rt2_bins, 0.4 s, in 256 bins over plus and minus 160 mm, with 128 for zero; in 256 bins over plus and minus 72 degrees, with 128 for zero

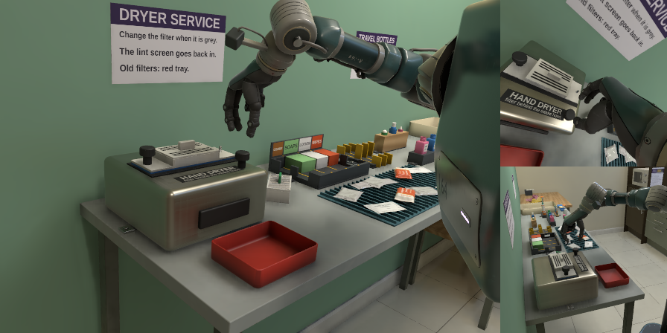R 385 -415 197, 0 -2 -100, 72 -69 1, 38, tips 15 20 124, 24 73 126, 6 73 126, -10 40 66, -21 39 60. Base. Camera 221 382 372, 17 -94 -30, -98 -20 8

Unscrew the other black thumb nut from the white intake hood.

0 150 140 126 129 127 55 154 128 128 128 128 128 128 128 128 128 128 128 128 128 128 128 128 128 128
